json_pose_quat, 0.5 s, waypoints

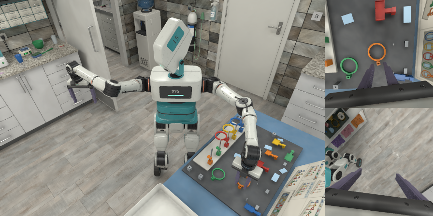R 171 -603 235, 0 0 -100, 0 -100 0, 128. L 621 356 57, -1 0 -100, 56 83 0, 34. Base. Camera 1236 44 1079, -76 -9 -64, -8 100 -5
{"right": {"position": [0.171, -0.603, 0.235], "rotation": [0.000, 1.000, 0.000, 0.000], "gripper": 0.128}, "left": {"position": [0.621, 0.356, 0.057], "rotation": [0.004, -0.291, -0.957, 0.001], "gripper": 0.034}, "base": [0.000, 0.000, 0.000]}

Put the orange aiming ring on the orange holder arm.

{"right": {"position": [0.170, -0.604, 0.235]}, "left": {"position": [0.621, 0.354, 0.027], "rotation": [0.000, -0.289, -0.957, 0.000]}}
